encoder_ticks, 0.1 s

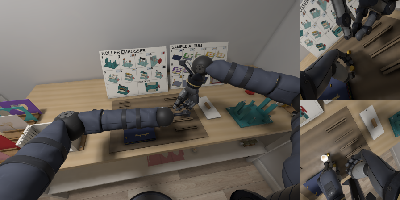R joints 85 57 -87 105 95 -86 120, 482 -206 136, -22 68 -70, 21 -66 -72, 2, tips 15 38 124, 24 55 126, 6 55 125, -10 40 66, -21 39 60. L joints 69 -1 -94 92 32 -90 94, 480 -125 28, 0 0 -100, -100 1 0, 26, tips 15 -27 124, 23 -68 125, 6 -68 125, -10 -40 66, -21 -39 59. Torso joints 662. Base. Head -10 46. Camera 130 -14 575, 69 -12 -72, -17 -98 0
3020,2697,1059,3243,3131,1075,3412,2,15,38,124,24,55,126,6,55,125,-10,40,66,-21,39,60,2834,2042,982,3097,2412,1025,3120,26,15,-27,124,23,-68,125,6,-68,125,-10,-40,66,-21,-39,59,662,0,0,2048,1934,2569

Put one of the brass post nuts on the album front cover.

3020,2697,1059,3242,3131,1075,3412,2,15,38,124,24,55,126,6,55,125,-10,40,66,-21,39,60,2829,2041,977,3092,2405,1031,3121,18,15,-30,124,23,-63,125,6,-63,125,-10,-40,66,-21,-39,60,663,0,0,2048,1933,2569
